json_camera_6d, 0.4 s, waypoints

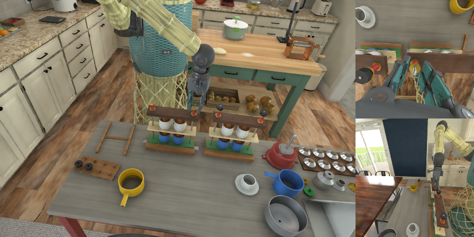R 77 -56 914, -7 75 66, -93 -29 23, 33. Camera 1674, 7 -75 -66
{"arm": {"position": [0.077, -0.056, 0.914], "rotation": [-0.367, 0.594, -0.716, -0.928, -0.291, 0.234], "gripper": 0.033}}

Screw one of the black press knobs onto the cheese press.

{"arm": {"position": [0.070, -0.078, 0.890], "rotation": [-0.383, 0.589, -0.712, -0.921, -0.302, 0.246], "gripper": 0.033}}
